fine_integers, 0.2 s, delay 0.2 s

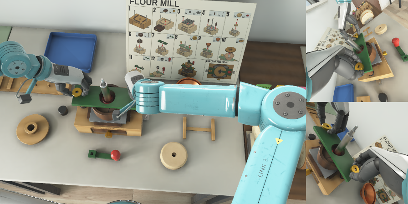R 471 -64 170, 1 0 -100, 94 35 1, 22, tips 16 28 124, 24 64 125, 6 65 125. L 472 118 170, -1 1 -100, -34 94 2, 22, tips 16 -29 124, 25 -66 125, 6 -65 124. Base. Camera 111 -128 918, 42 1 -91, 6 -100 2
47080,-6390,17029,17889,25733,20,2195,1562,2771,12370,2352,6431,12486,612,6500,12491,47207,11756,16966,5393,-30895,-242,2152,1590,-2926,12351,2480,-6607,12522,573,-6550,12403,0,0,0

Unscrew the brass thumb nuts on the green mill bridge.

47155,-6475,16991,11130,29373,-139,718,1546,4430,11874,2258,5521,12285,612,5701,12191,47399,11759,16975,12854,-28638,-166,599,1693,-5227,11547,2187,-5110,12122,581,-5548,12101,13,1,-1
